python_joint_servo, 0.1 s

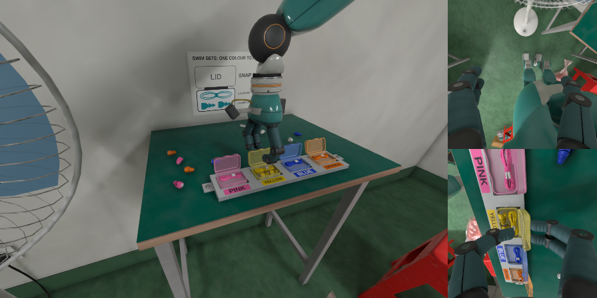R joints 94 89 -112 120 92 -56 72, 333 -351 32, -10 4 -99, 89 -45 -11, 21, tips 0 -20 130, 12 18 131, -12 19 130. L joints 152 79 -109 138 -49 76 -15, 259 169 317, 0 0 -100, 0 -100 0, 126, tips 0 75 145, 12 -74 147, -12 -74 147. Torso joints 472. Base. Head -45 31. Camera 171 -64 247, 61 -61 -51, -71 -71 0
right.servo_j([1.638, 1.557, -1.954, 2.100, 1.602, -0.971, 1.259])
right.gripper.move(0.021)
right.move_thumb(0.000, -0.020, 0.130)
right.move_index(0.012, 0.018, 0.131)
right.move_middle(-0.012, 0.019, 0.130)
left.servo_j([2.660, 1.386, -1.897, 2.404, -0.862, 1.325, -0.259])
left.gripper.move(0.126)
left.move_thumb(0.000, 0.075, 0.145)
left.move_index(0.012, -0.074, 0.147)
left.move_middle(-0.012, -0.074, 0.147)
torso.move(0.472)
base.move(0.000, 0.000, 0.000)
head.move(-0.786, 0.540)

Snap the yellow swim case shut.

right.servo_j([1.649, 1.580, -1.950, 2.137, 1.595, -0.986, 1.277])
right.move_index(0.012, 0.019, 0.131)
right.move_middle(-0.012, 0.018, 0.131)
